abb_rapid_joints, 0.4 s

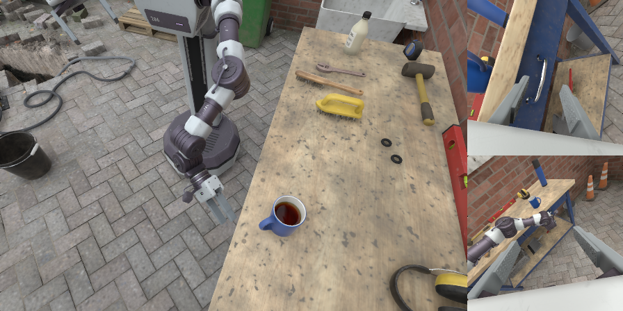R joints 105 48 -65 133 -54 -1 -41, 462 -8 1197, 42 79 -46, 82 -54 -19, 104. L joints 75 28 -104 53 -53 -64 -88, 713 455 821, 50 77 -41, 0 -47 -88, 58. Torso joints 672. Camera 939 534 1537, -53 -16 -83, -32 95 2
T_ROB_R: MoveAbsJ [105.5,47.8,-65.4,132.8,-53.8,-0.5,-41.3], vmax, fine, tool0;
T_ROB_R: g_MoveTo 104.0;
T_ROB_L: MoveAbsJ [75.3,27.8,-104.0,52.9,-53.0,-63.6,-88.4], vmax, fine, tool0;
T_ROB_L: g_MoveTo 57.7;
Set_torso [671.5];

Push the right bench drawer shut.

T_ROB_R: MoveAbsJ [105.5,47.7,-65.4,132.7,-53.8,-0.6,-41.3], vmax, fine, tool0;
T_ROB_L: MoveAbsJ [74.2,25.7,-94.6,57.4,-67.7,-71.9,-80.1], vmax, fine, tool0;
T_ROB_L: g_MoveTo 103.7;
